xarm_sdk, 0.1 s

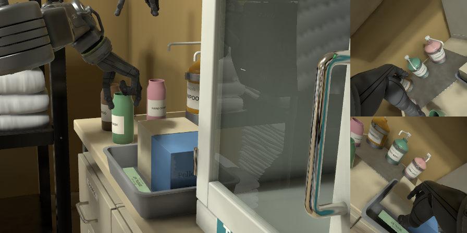R 414 -219 179, 3 0 -100, 100 -1 3, 27, tips 13 13 104, 13 68 105, 5 37 62, -8 34 54, -18 32 49. L 512 6 356, 0 0 -100, -100 0 0, 81, tips 13 10 103, 18 -89 104, 3 -89 105, -11 -90 102, -24 -88 86. Camera 135 -1239 433, 35 90 -26, 93 -36 2
right.set_servo_cartesian([413.9, -219.1, 179.0, 178.1, 0.0, 89.7])
right.set_gripper_position(280)
right.move_thumb(12.5, 12.9, 104.3)
right.move_index(12.9, 67.6, 105.3)
right.move_middle(5.5, 36.6, 61.9)
right.move_ring(-8.0, 34.1, 54.3)
right.move_little(-17.5, 32.4, 48.7)
left.set_servo_cartesian([511.6, 5.7, 355.8, 179.9, 0.1, -90.0])
left.set_gripper_position(850)
left.move_thumb(12.6, 10.3, 103.3)
left.move_index(17.7, -89.0, 104.3)
left.move_middle(3.3, -89.5, 105.3)
left.move_ring(-10.5, -90.1, 102.1)
left.move_little(-23.6, -87.9, 85.7)

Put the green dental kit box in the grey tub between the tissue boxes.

right.set_servo_cartesian([411.6, -219.1, 200.2, 178.2, 0.1, 89.7])
right.set_gripper_position(278)
right.move_thumb(12.6, 13.0, 104.2)
right.move_index(12.8, 66.3, 105.1)
right.move_middle(5.5, 36.6, 62.0)
right.move_ring(-8.1, 34.2, 54.7)
right.move_little(-17.4, 32.5, 49.3)
left.set_servo_cartesian([511.6, 5.6, 355.8, 180.0, 0.1, -90.0])
